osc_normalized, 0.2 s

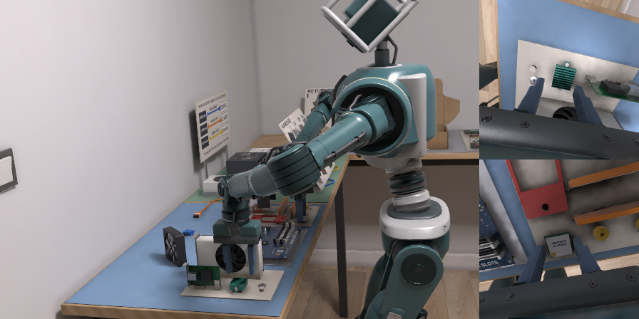R 300 -208 25, 0 0 -100, -1 -100 0, 46. L 369 289 55, 0 -1 -100, 100 -1 0, 48. Base. Camera -23 1584 638, 27 -94 -22, -96 -26 -8

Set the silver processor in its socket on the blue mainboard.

[-0.003, 0.001, 0.000, 0.000, 0.000, 0.000, 0.34, 0.000, 0.000, 0.000, 0.000, 0.000, 0.000, 0.13, 0.000, 0.000, 0.000]
